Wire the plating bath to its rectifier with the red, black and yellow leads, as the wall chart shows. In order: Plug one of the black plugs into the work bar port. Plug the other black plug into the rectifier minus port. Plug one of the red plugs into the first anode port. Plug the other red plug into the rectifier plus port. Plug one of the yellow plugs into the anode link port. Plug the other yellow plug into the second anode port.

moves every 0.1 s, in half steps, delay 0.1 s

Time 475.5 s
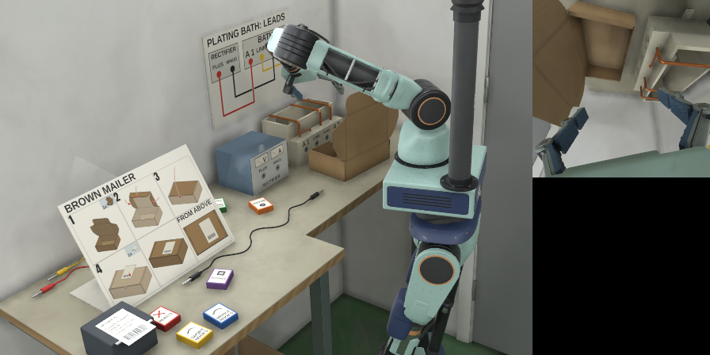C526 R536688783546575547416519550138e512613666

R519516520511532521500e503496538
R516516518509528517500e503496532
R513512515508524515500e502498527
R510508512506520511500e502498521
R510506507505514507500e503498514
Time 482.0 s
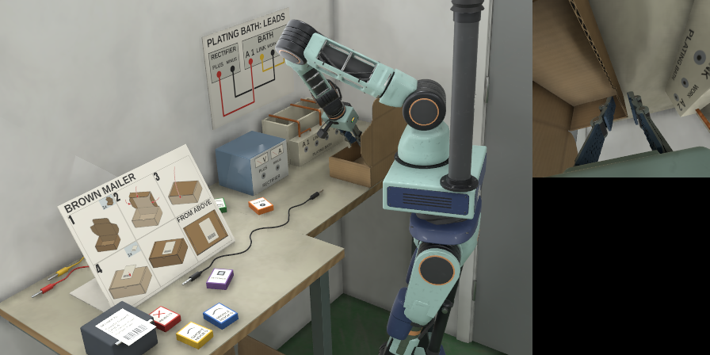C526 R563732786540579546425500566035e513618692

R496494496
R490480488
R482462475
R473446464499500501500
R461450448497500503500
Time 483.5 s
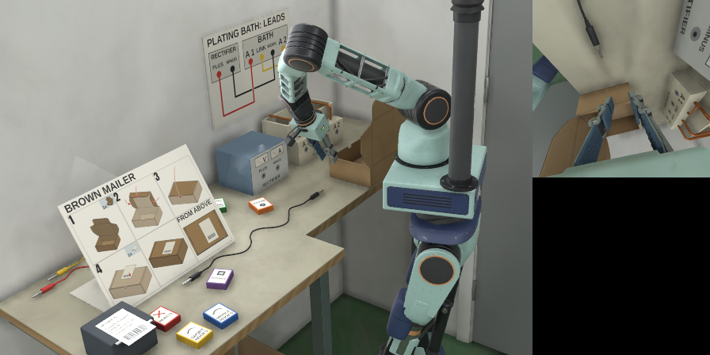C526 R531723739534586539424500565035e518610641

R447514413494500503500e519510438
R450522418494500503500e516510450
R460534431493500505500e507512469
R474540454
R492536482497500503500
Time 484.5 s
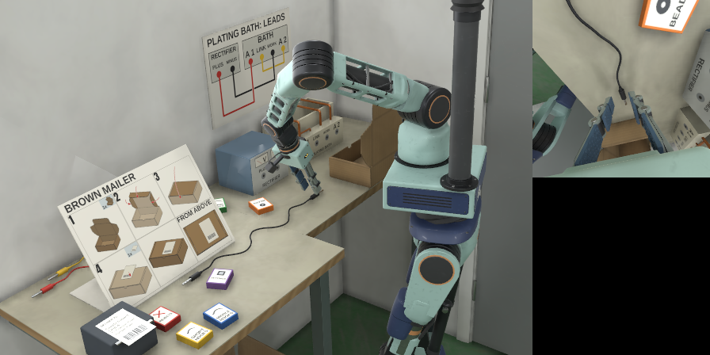C526 R519734718530589535425500566035e519615630

hold
hold
hold
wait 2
R503512508500500500497
R505524515500498500500
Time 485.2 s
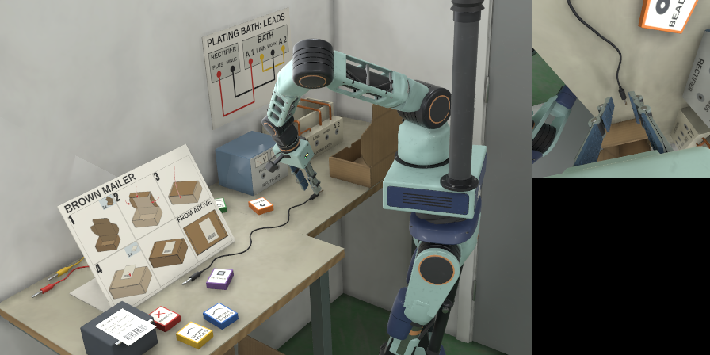C526 R519735718530589534425500566035e519615631

R505528515500498500496
R505524510500500500497
R506520505
R504518504
R502512504
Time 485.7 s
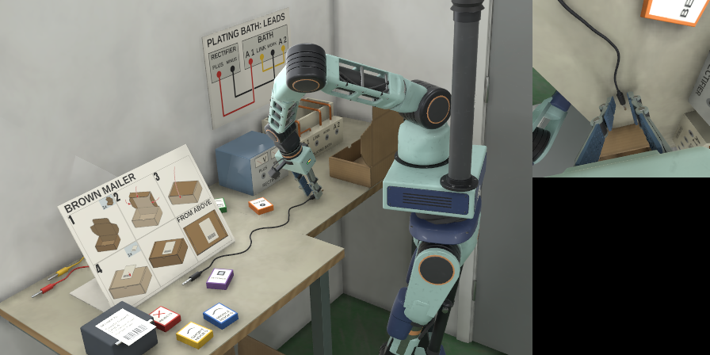C526 R520741721530589535424500565029e515618635

R499506501
hold
hold
R500502500500500500471
hold
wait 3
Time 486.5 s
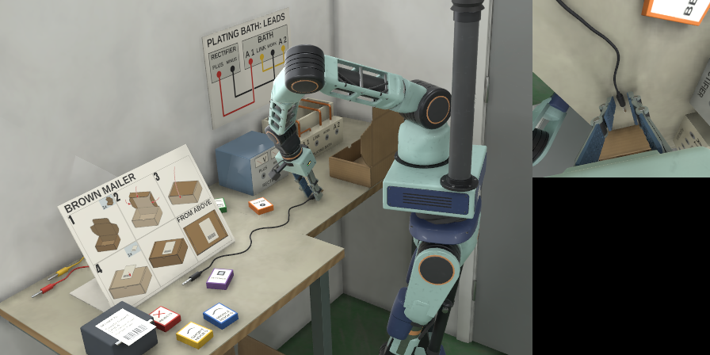C526 R521742721530589534424500565026e515619635

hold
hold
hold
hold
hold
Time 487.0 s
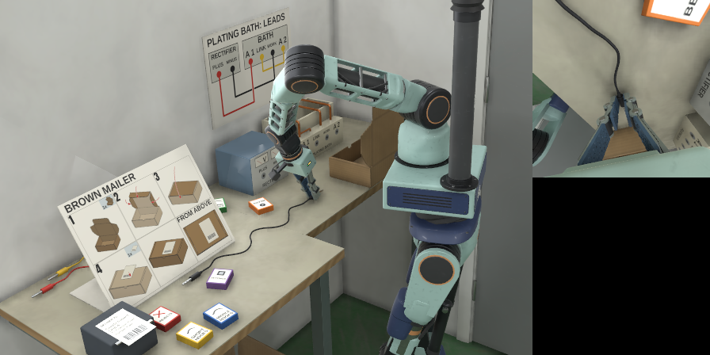C526 R520742721530589535424500565012e514619635

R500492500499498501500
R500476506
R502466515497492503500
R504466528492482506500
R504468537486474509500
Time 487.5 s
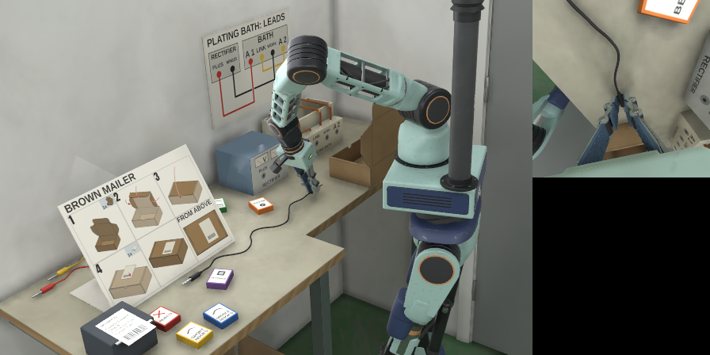C526 R521736724525591534420500560014e518610640

R503468541483472509500
R506468544483470509500
R508468548483468509500
R511466556485468508500
R515464563487466505500
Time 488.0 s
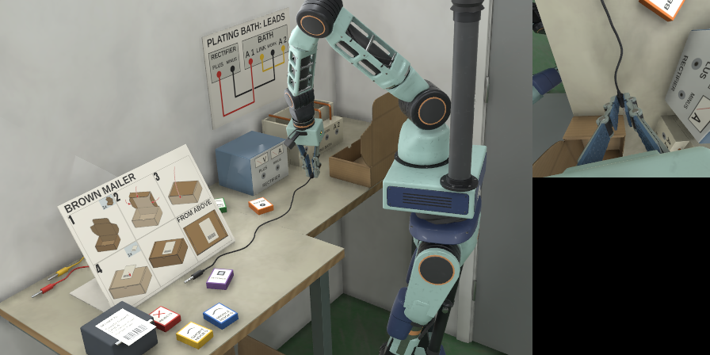C526 R523728736509597523406500534012e530590668

R517468562489466503500
R518474560490466502500
R519478559492464500500
R519478559492464500500
R525476564493464499500
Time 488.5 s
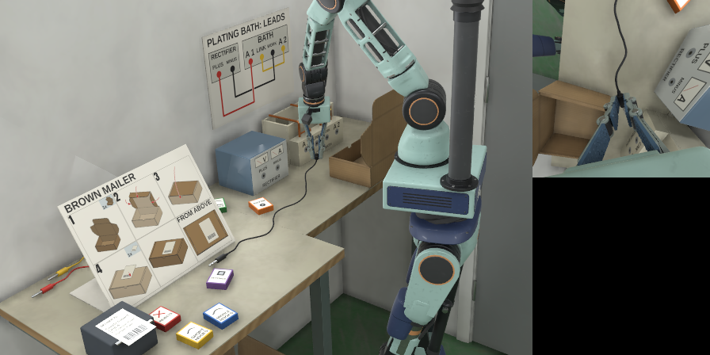C526 R527722751501599516400500505012e540584684

R531476570497466500500
R534476569503466500500
R531476564509466502500
R528480556513466504500
R529482551513466504500
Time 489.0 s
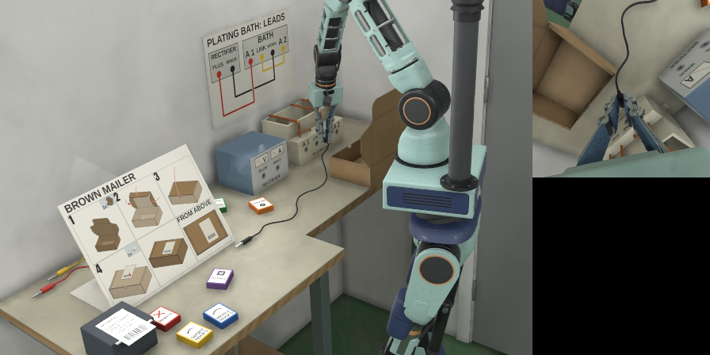C526 R536715769494598517405500470012e553582699

R529486548513466504500
R530492550512464505500
R532500551512466505500
R535510554512466505500
R536526555512470508500
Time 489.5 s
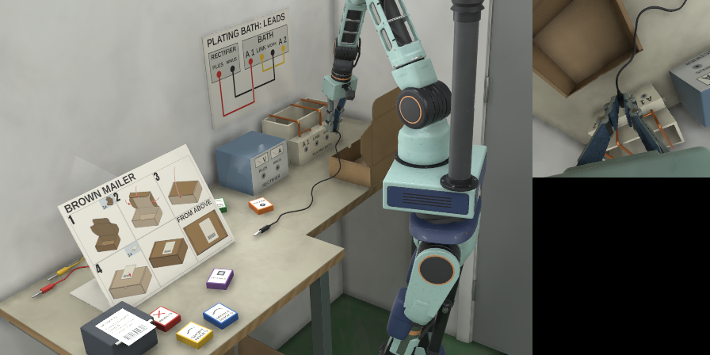C526 R544714783483596523419500441012e567581709

R536542555513474512500e577528573
R536554552515478514500e594538578
R533560544513480512500e612548579
R528554534512486511500
R518538525509492508500
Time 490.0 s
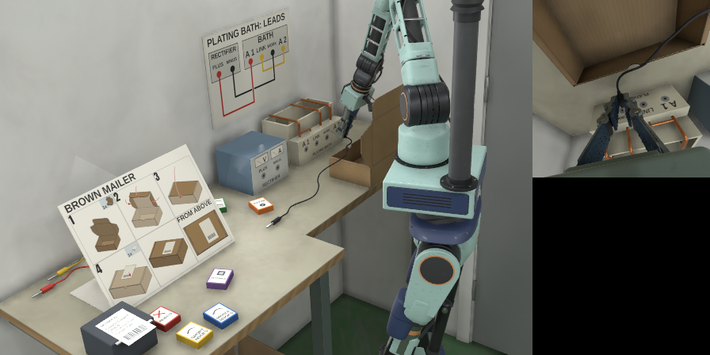C526 R553728795468590529432500426012e591592728

R510524512504494504500
R504514504
hold
R500502500
hold
hold
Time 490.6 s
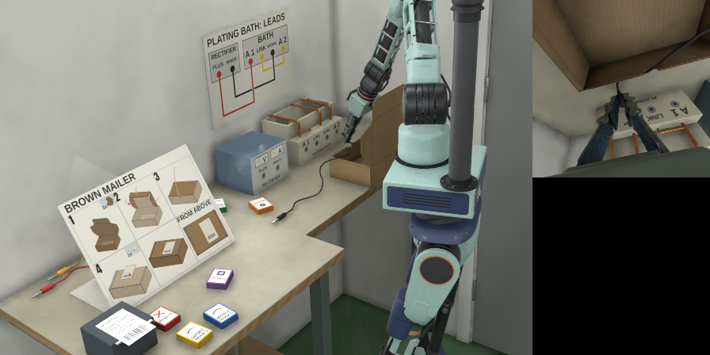C526 R554732797466589530434500424012e598595732

hold
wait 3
R496500499496500496500
R493500496491500492500
R487498496487500485500
R488496495482500478500
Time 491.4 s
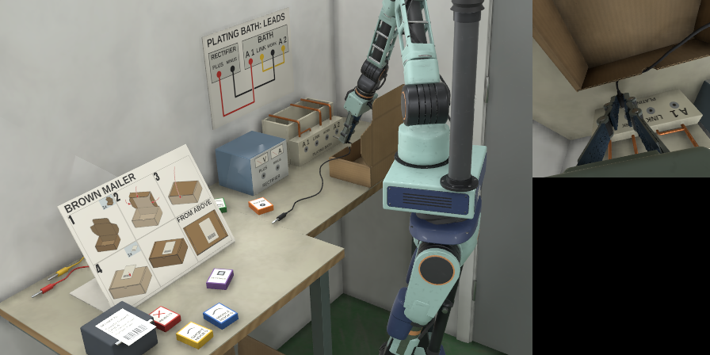C526 R553732796471592524435499424012e585594731

R487494496481500474500
R488496495482502475500
R493498496487502482500
R496498499491500489500
R499500499
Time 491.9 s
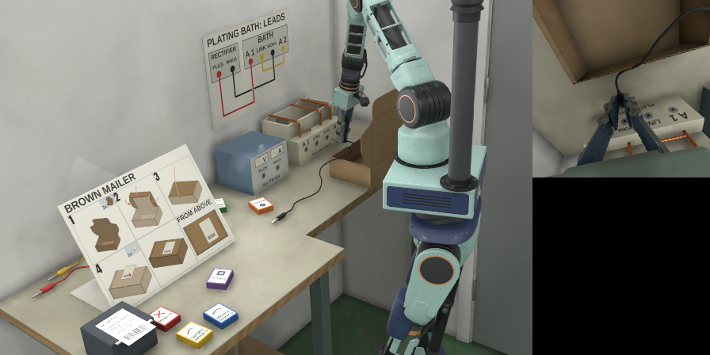C526 R551730796488599511434500425012e563597728

R499500499499500499500
hold
hold
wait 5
R498500509
R496500516
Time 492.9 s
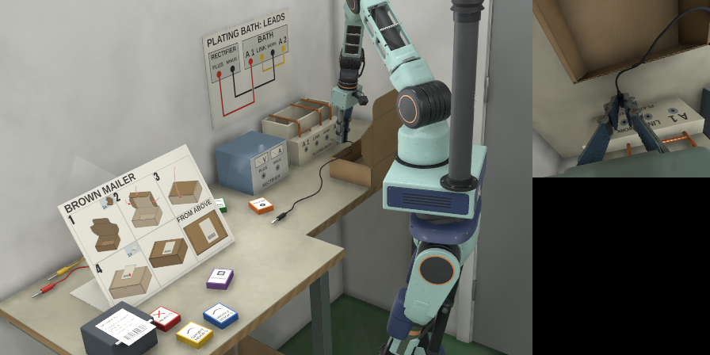C526 R551730796489599510434500425012e562597728

R496502519
R495502517
R493500513
R492498509
R492500506
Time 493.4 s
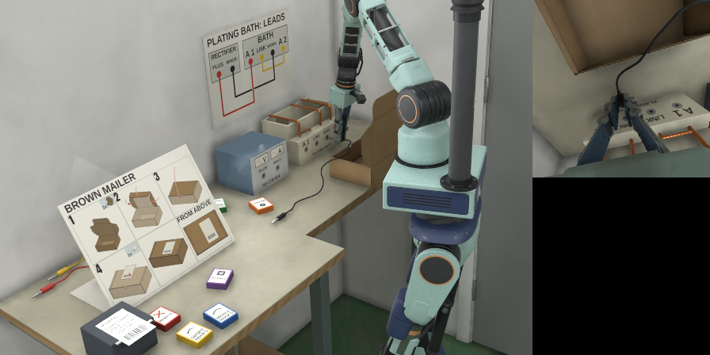C526 R549731800489599510434500425012e561600730

R490500507
R490500507
R490500507
R490500507
R490500507
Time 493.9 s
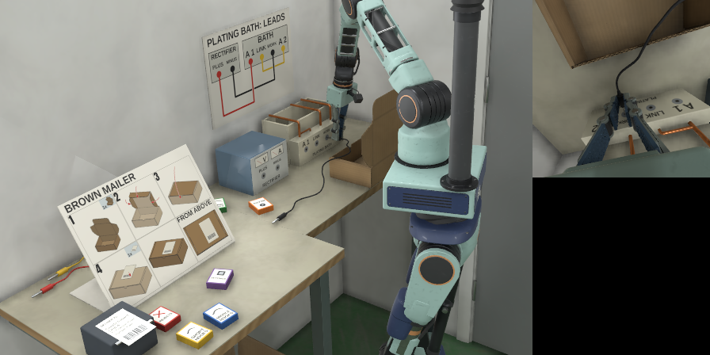C526 R547731802489599510434500425012e560602730

R490498507501500501500
R489498509
R485496511503500503500
R483496512
R482496513
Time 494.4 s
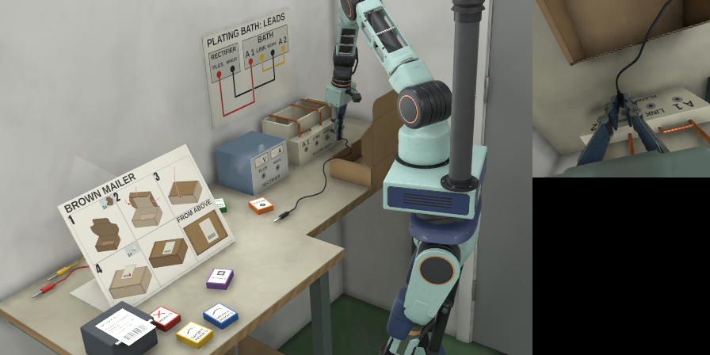C526 R547731802489599509434500425012e559603731

hold
hold
R499502501500500500500
hold
hold
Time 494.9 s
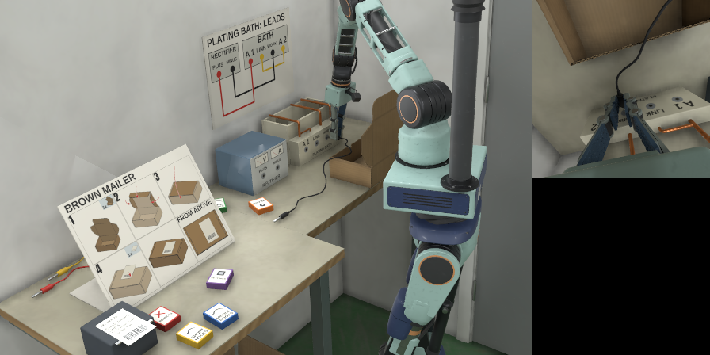C526 R547731802490599508434500425012e559603731

hold
R500500500
hold
hold
hold
R500500500500500500523
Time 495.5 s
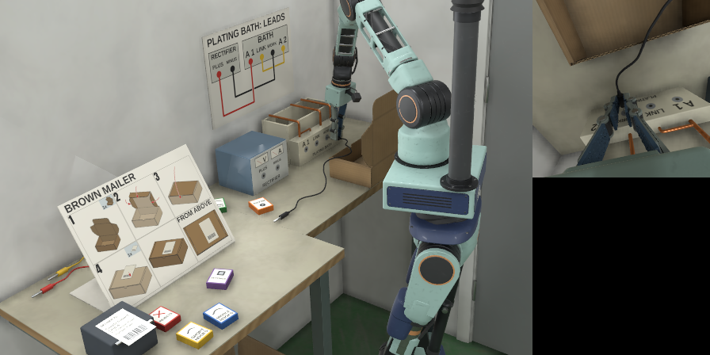C526 R547731802490599509434500425012e559602731

hold
hold
hold
hold
hold
